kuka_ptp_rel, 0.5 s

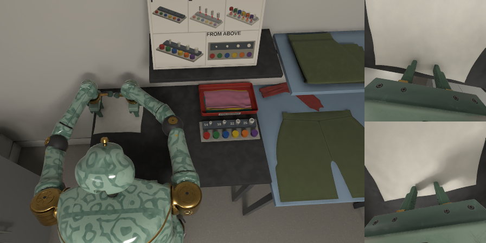R joints 100 -2 -87 46 116 -105 -9, 650 -10 18, 1 0 -100, 100 -1 1, 43. L joints 82 18 -50 63 103 -133 -9, 659 186 19, 0 0 -100, -100 1 0, 43. Torso joints 174. Base. Camera -41 -211 1197, 46 -3 -89, -6 -100 0

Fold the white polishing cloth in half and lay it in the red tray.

R: PTP_REL {A1 -0.66, A2 -0.33, A3 -0.02, A4 -0.80, A5 -0.77, A6 0.71, A7 -0.78}
L: PTP_REL {A1 -0.69, A2 -0.35, A3 0.19, A4 -0.80, A5 -1.74, A6 1.44, A7 -1.54}
